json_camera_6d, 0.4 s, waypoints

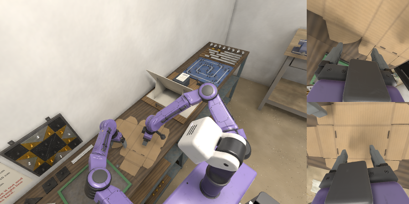R -45 246 1040, -22 61 76, 30 -70 65, 70. L -233 285 1040, 13 69 71, 97 8 -25, 90. Base. Camera 976, -9 -69 -72
{"right": {"position": [-0.045, 0.246, 1.040], "rotation": [-0.927, -0.374, 0.029, 0.302, -0.697, 0.650], "gripper": 0.070}, "left": {"position": [-0.233, 0.285, 1.040], "rotation": [0.230, -0.715, 0.660, 0.965, 0.081, -0.249], "gripper": 0.090}, "base": [0.000, 0.000, 0.000]}

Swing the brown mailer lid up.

{"right": {"position": [-0.049, 0.263, 1.063], "rotation": [-0.933, -0.355, -0.053, 0.235, -0.715, 0.658], "gripper": 0.070}, "left": {"position": [-0.233, 0.285, 1.040], "rotation": [0.231, -0.713, 0.663, 0.965, 0.079, -0.251], "gripper": 0.090}, "base": [0.000, 0.000, 0.000]}
